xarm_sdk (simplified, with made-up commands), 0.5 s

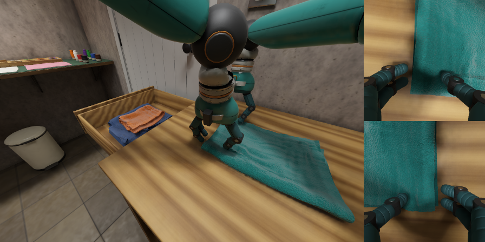R 574 -126 832, -15 2 -99, 48 87 -6, 50, tips 0 -34 145, 12 33 146, -12 33 146. L 448 -54 832, 22 -15 -96, -49 -87 2, 50, tips 0 34 146, 12 -33 147, -12 -33 147. Base. Head 6 34. Camera 196 9 1060, 82 8 -56, 10 -99 0
right.set_servo_cartesian([574.5, -126.4, 831.7, -176.5, -8.1, 150.7])
right.set_gripper_position(338)
right.move_thumb(0.0, -34.3, 145.4)
right.move_index(11.5, 33.0, 146.4)
right.move_middle(-11.5, 32.9, 146.4)
left.set_servo_cartesian([448.1, -54.1, 831.6, 178.6, -15.2, -28.9])
left.set_gripper_position(336)
left.move_thumb(0.0, 34.1, 145.5)
left.move_index(11.5, -32.8, 146.6)
left.move_middle(-11.5, -32.9, 146.8)
base.move(0.0, 0.0, 0.0)
head.move(5.8, 34.4)

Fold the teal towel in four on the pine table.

right.set_servo_cartesian([573.8, -126.0, 824.9, -176.5, -8.1, 150.6])
right.set_gripper_position(337)
right.move_thumb(0.0, -33.9, 145.4)
right.move_index(11.5, 32.5, 146.4)
right.move_middle(-11.5, 32.5, 146.3)
left.set_servo_cartesian([448.7, -54.6, 824.6, 178.6, -15.2, -28.9])
left.move_thumb(0.0, 34.2, 145.5)
left.move_index(11.5, -32.4, 146.5)
left.move_middle(-11.5, -33.0, 146.8)
base.move(0.1, 0.2, 0.0)
